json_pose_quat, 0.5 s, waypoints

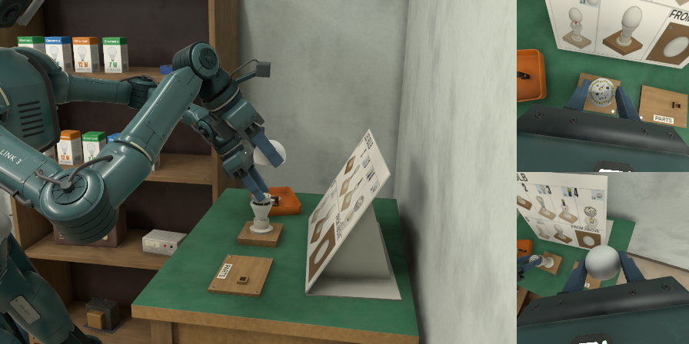R 572 -217 308, 61 11 -78, 18 -98 0, 56. L 612 123 121, 55 -20 -81, -33 -94 0, 47. Base. Camera 418 -1124 544, 14 95 -28, 99 -15 0
{"right": {"position": [0.572, -0.217, 0.308], "rotation": [0.029, -0.941, -0.084, -0.327], "gripper": 0.056}, "left": {"position": [0.612, 0.123, 0.121], "rotation": [0.053, 0.938, -0.161, 0.303], "gripper": 0.047}, "base": [0.000, 0.000, 0.000]}

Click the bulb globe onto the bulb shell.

{"right": {"gripper": 0.046}, "left": {"position": [0.612, 0.123, 0.113], "rotation": [0.053, 0.937, -0.162, 0.304], "gripper": 0.037}}
